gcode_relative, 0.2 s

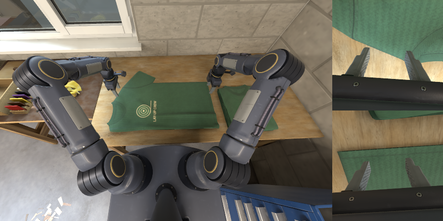R 565 -327 816, 0 0 -100, -100 0 0, 60. L 566 305 816, 0 0 -100, -100 0 0, 60. Base. Head -2 61. Camera 39 -3 1469, 48 -2 -88, -4 -100 0

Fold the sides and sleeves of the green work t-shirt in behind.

T1 G91 G1 X-1.0 Y0.0 Z-15.7
T2 G91 G1 X-0.4 Y-0.3 Z-16.0
